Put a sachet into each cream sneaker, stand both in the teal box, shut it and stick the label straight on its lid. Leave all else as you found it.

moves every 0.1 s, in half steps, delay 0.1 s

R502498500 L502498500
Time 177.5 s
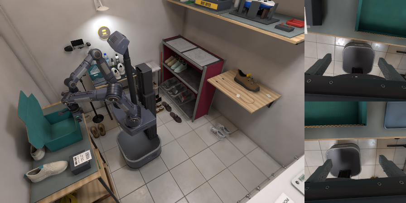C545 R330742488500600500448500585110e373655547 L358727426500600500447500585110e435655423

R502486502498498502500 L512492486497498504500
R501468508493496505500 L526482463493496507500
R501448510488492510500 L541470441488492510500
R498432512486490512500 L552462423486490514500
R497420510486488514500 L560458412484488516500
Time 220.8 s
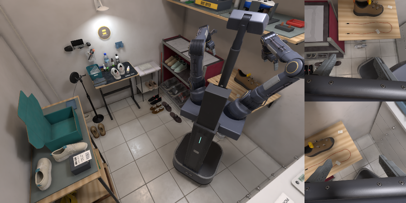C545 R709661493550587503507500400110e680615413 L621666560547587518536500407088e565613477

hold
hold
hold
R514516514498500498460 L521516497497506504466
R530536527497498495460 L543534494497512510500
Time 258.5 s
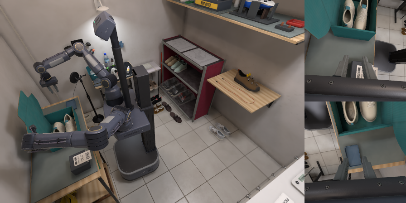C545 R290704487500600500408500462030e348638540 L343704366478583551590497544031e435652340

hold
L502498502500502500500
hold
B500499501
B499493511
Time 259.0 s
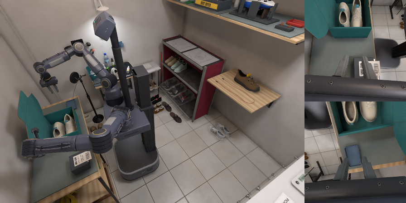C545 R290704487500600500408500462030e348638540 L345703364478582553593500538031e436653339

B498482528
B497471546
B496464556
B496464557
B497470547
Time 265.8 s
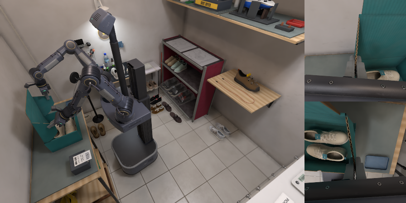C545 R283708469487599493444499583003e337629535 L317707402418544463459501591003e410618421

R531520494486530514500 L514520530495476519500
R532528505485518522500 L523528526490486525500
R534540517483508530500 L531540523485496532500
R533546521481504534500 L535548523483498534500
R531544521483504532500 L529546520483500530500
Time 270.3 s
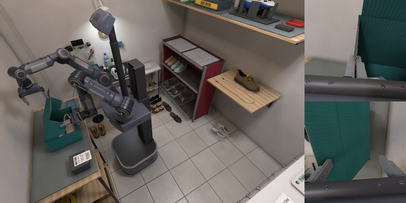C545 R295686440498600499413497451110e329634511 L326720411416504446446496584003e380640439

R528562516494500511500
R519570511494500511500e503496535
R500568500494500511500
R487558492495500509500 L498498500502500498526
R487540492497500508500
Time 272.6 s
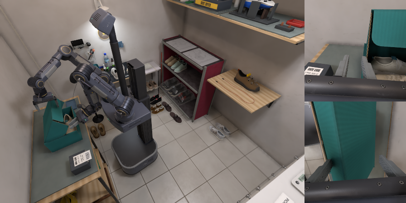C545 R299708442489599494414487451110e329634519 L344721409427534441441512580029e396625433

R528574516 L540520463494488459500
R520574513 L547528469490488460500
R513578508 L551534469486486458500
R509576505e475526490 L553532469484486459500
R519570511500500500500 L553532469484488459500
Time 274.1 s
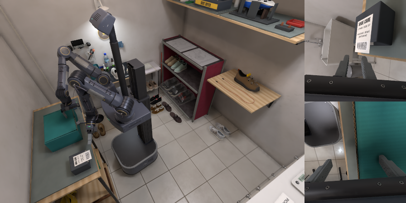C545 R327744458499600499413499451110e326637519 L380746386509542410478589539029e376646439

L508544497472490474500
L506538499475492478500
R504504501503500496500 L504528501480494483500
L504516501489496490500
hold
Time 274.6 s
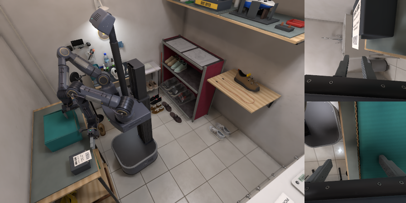C545 R327745458499600499413498451110e326637519 L381755386522518404495598517029e365667445

L502500498
hold
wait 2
L500500498
hold
hold
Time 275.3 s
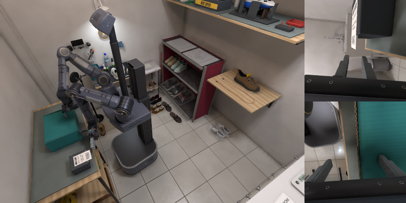C545 R327745458498600499413498451110e326637519 L381756385523517404496598517029e365667444

hold
R502474500 L489498490
R498444500503500496460 L479498481
R473420490500500500460e520482529 L476498472
R448416482500500502460 L480502471500502500471
R423426474498500502500 L489502480
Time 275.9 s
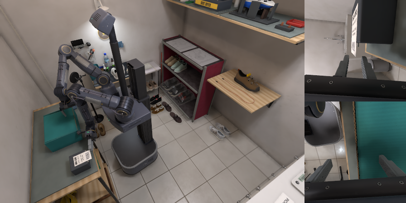C545 R323733457499600500413499451110e330633524 L377755381523517404496598517029e365667441

R414440469
R419452472499500504460
R434462478499500504460 L502498500
R463476489499500504460
R488492496500500502465
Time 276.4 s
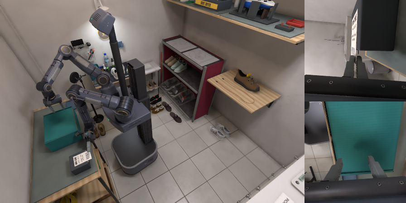C545 R304720450498600499413497451052e328635522 L376755379522517404496599517003e364667441

hold
L502502500
L502482500
L500458502504502499500
L488432510502512500500e530434517
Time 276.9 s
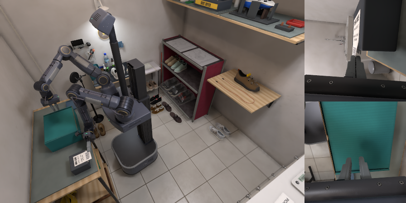C545 R303720450497600499413497451017e327636522 L376754379522517404496599516000e365666441

L479424519500522500500
L468420528498532500500
L459420530498538500500
R502498498 L457430534500538502500
L454438536500540502500
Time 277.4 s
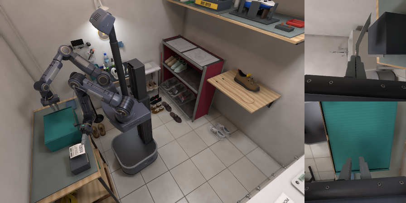C545 R303719450497600498413497451017e327636522 L369735384502517401500599517000e375647447

L454456538498540502500
L454472540498540500500
L451486541498542500500
L453494542500540502500
L453500542500540502500
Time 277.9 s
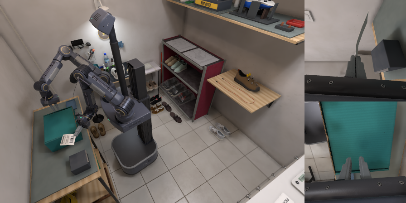C545 R303719450497600499413497451017e327636522 L355725395463516408506599515000e385638454

L453500544500540502500
L455500542498540500500
L453498544498542500500
L455498544498540502500
L457498544500540502500
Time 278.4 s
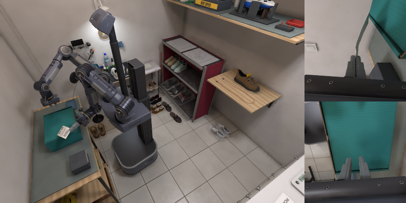C545 R303719450497600498413497451017e327636522 L343725406435515425510599512000e386638457

L457498548500542500500
L457498546500540500500
L457500546500540502500
L457500548500540502500
L454504552498538500500
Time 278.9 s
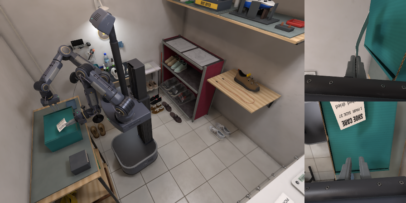C545 R303719450497600498413497451017e327636522 L330725419411514456513599507000e385640457

L451510555498534500500
L452518552500522502500
L457522544500512500500
L476514527500504500500
hold
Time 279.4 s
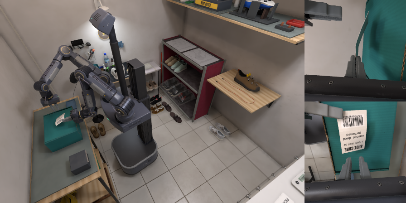C545 R303719450497600498413497451017e327636522 L317729432404514475514599503000e382644460

L504500501
hold
R502504500
R502526498 L504510501
R504554499 L504524501
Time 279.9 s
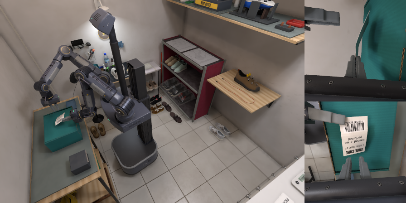C545 R303721450497600499413497451017e326636521 L317730432404514475513599503000e381645460

R504578499 L504530499
R502586500500502500500e468538485 L502530498
R502572500 L504530499
R502552500 L504528501500502500500
R504538499 L504516501
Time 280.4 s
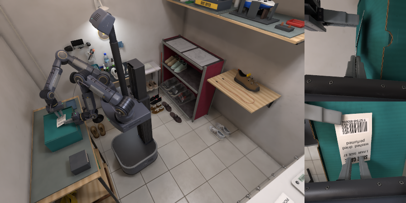C545 R303739450498600499413497452017e321643518 L318738432404514475514599503000e377652461

R504530499 L504504501500500500513
R502518498
hold
hold
R502506500
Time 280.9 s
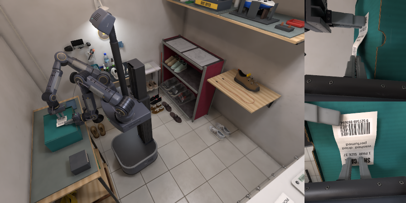C545 R303744450497600498413497451016e319645516 L318739432404514476514599503013e376654461

hold
hold
R502506500500500500500 L502498498
hold
hold
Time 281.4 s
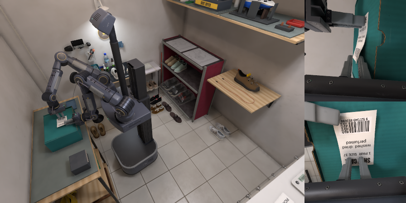C545 R303744450497600498413496451016e319645517 L318739432404514476514599503013e376654461

hold
L525490506
R502504500 L549484507e512486504
R503494492 L564478493
R505486482 L561476469
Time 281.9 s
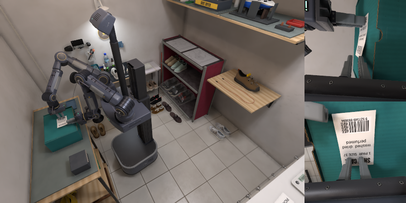C545 R303744449497600498413497451017e319645516 L326736433404514476514599503013e377652462

R510486457 L554472435
R517494440 L544466409
R513510451 L529458399
R507516479 L521450400500500502540
R502512498 L517446401500500502540
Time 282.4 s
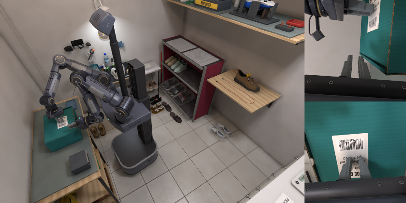C545 R305744439497600499413497451017e318647509 L335728414404514476514599503013e377647452

R504506499 L515446401500500500540
R507496495 L513456413500500500540
R512486486 L510466431500500500540
R521486465 L508480461500500500526
R529496452
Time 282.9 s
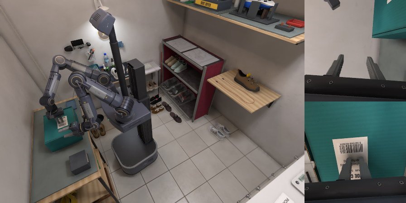C545 R307742436497600498413497451017e318647506 L338717392404514476514599503053e383637435

R526510461e493518465
R513516484
R503512496
R502506500
R504496503
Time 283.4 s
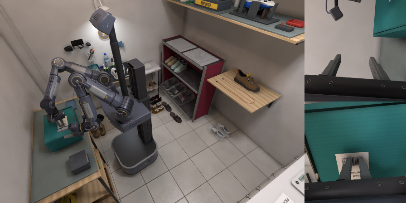C545 R310744431497600498413497451017e318650501 L338717392404514476514599503066e382637435

R511486506
R524488514
R534498519
R526510514
R511516506
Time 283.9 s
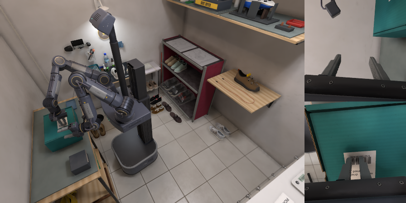C545 R315743433497600498413497451017e319647503 L338717392404514476514599503066e382637435

R504512501
R502504502
R499496508
R493486517
R483486536
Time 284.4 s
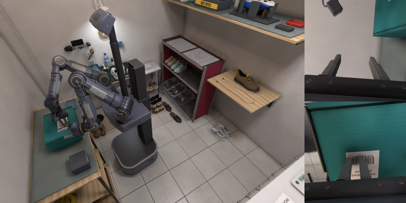C545 R315744435497600498413497451017e319647503 L338717391404514476514599503066e382637435

R476496551
R480510540
R491518519
hold
R502506502
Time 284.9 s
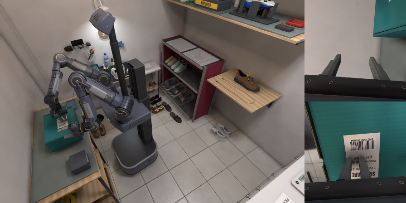C545 R310744442497600498413496451017e319645510 L338717392404514476514599503066e382637435

R499496506
R494486515
R483486536
R474496551e502496543
R480510540e496506530
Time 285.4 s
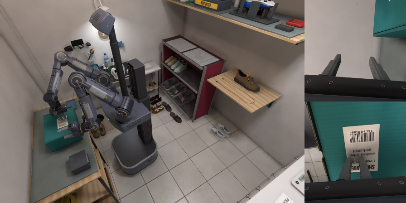C545 R308742448497600498413497451017e320644514 L338717391404514476514599503066e382637435

R493518517e493510509
Re494508499
R502506500
R498496500
R493486495
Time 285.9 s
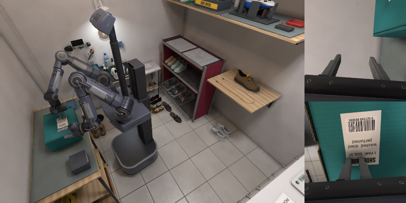C545 R305744451497600498413497451017e320644518 L338717392404514476514599503066e382637435

R480486487
R472494482
R478510487
R491516495
R500512500
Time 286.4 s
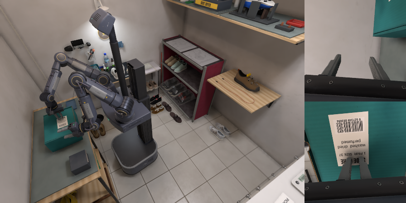C545 R300744448497600498413497451017e318646516 L338717392404514476514599503066e382637435

R502508500
hold
hold
R502482500
R499452504500500500540
R491424519500500502540
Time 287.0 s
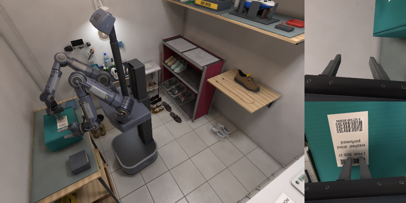C545 R300742448497600498413497451017e319645517 L338717391404514476514599503066e382637435

R484414540500500500540
R471420560500500500540
R463432571500500500540e530474559
R460438577500500500528
R461442575
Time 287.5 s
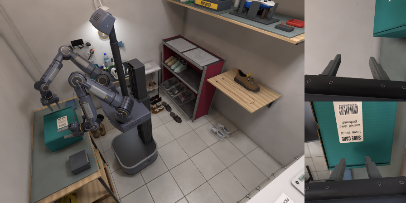C545 R293722461497600498413496451059e328636530 L338717392404514476514599503066e382637435

R466448568
R474458553
R486476528
R497490510
hold
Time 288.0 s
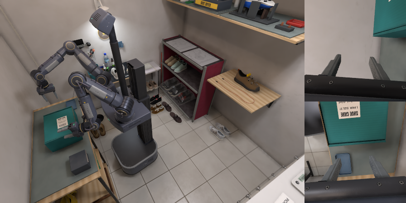C545 R286712474497600498413496451066e333633536 L338717392404514476514599503066e382637435

hold
hold
hold
hold
hold
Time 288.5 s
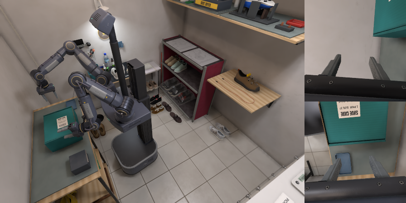C545 R286712475497600498413496451066e333633536 L338717392404514476514599503066e382637435

hold
hold
hold
hold
hold
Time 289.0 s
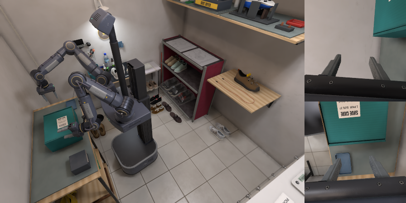C545 R286712474497600498413496451066e333633536 L338717392404514476514599503066e382637435

done
